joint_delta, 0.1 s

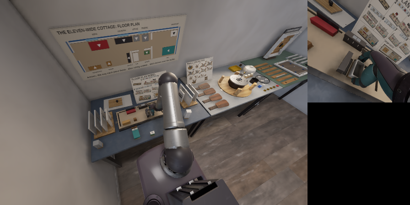R joints 17 72 3 93 -31 -20 17, 572 -69 37, -6 9 -99, 100 0 -6, 54, tips 15 12 124, 24 81 125, 6 81 125, -10 42 56, -22 42 51. Torso joints 881. Base. Camera 14 125 943, 58 -22 -78, -36 -93 0

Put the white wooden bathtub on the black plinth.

R405513418523620421459486t503537490i498480496m499481495r500500500l501499501 B500500500
